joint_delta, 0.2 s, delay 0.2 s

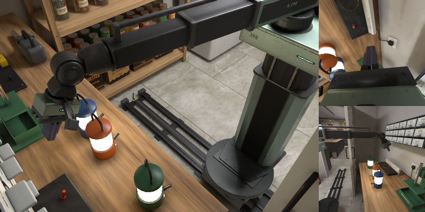R joints 11 200 200 7 -59 -104, 931 -151 1217, 53 1 -85, 85 1 53, 0. Torso joints 902. Camera 1003 357 1751, -46 -52 -72, -75 67 -1

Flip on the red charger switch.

R500499499502506499501 T452
